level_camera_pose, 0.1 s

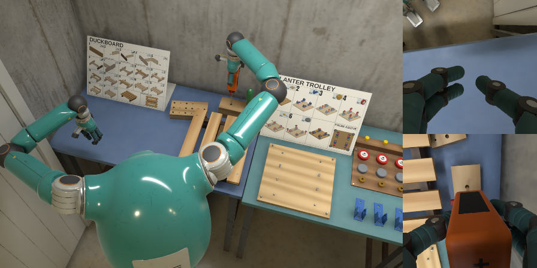R 130 1248 1199, 1 100 5, 30 -5 95, 35, tips 0 -23 143, 12 29 147, -12 29 147. L -479 1351 956, -1 100 2, -89 -1 46, 13, tips 0 15 146, 12 -14 147, -12 -14 147. Base. Camera 1483, -1 81 59, 100 1 0
R532812550501600505530495595035t500500500i500500500m500500500 L380838489499600502411499546013t500500500i500500500m500500500 B500500500

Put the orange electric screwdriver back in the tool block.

R532814550501600505530495595020t500535482i500469488m500468488
